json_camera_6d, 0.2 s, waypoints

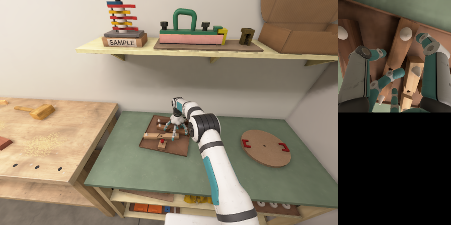R 60 128 1051, 0 76 65, -79 40 -47, 158, tips 0 -44 146, 80 -26 147, 74 101 122, -55 75 146, 13 4 122. Base. Camera 830, 0 -76 -65
{"arm": {"position": [0.060, 0.128, 1.051], "rotation": [0.614, 0.509, -0.603, -0.789, 0.400, -0.466], "gripper": 0.158, "thumb": [0.000, -0.044, 0.146], "index": [0.080, -0.026, 0.147], "middle": [0.074, 0.101, 0.122], "ring": [-0.055, 0.075, 0.146], "little": [0.013, 0.004, 0.122]}, "base": [0.000, 0.000, 0.000]}

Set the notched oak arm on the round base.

{"arm": {"position": [0.061, 0.137, 1.061], "rotation": [0.614, 0.512, -0.601, -0.789, 0.403, -0.463], "gripper": 0.158, "thumb": [0.000, -0.045, 0.146], "index": [0.081, -0.026, 0.147], "middle": [0.074, 0.101, 0.123], "ring": [-0.055, 0.075, 0.146], "little": [0.014, 0.004, 0.122]}, "base": [0.000, 0.000, 0.000]}
